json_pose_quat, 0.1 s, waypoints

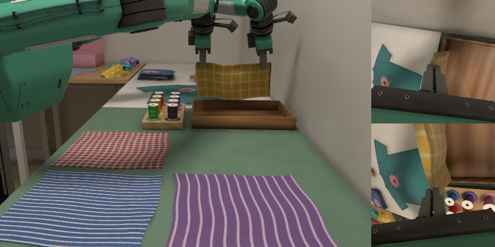R 533 300 178, -4 50 -87, 12 -86 -50, 3. L 730 330 178, 11 51 -85, 14 -86 -50, 3. Base. Camera 664 -848 321, -15 94 -29, 99 16 1
{"right": {"position": [0.533, 0.300, 0.178], "rotation": [0.259, -0.964, -0.065, 0.003], "gripper": 0.003}, "left": {"position": [0.730, 0.330, 0.178], "rotation": [0.264, -0.960, -0.050, -0.072], "gripper": 0.003}, "base": [0.000, 0.000, 0.000]}

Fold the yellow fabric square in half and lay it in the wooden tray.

{"right": {"position": [0.532, 0.303, 0.168], "rotation": [0.256, -0.964, -0.074, 0.005], "gripper": 0.006}, "left": {"position": [0.729, 0.333, 0.168], "rotation": [0.261, -0.961, -0.057, -0.071], "gripper": 0.006}}
